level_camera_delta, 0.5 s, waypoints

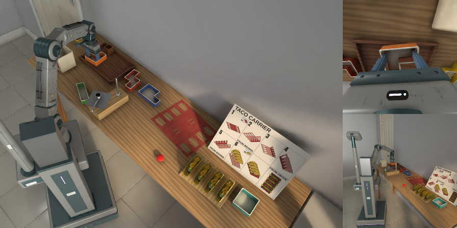R -408 1196 1321, -1 100 -1, -82 0 57, 71. Base. Camera 1300, 6 80 60, 100 -7 0

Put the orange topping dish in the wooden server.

R523504503500514500506
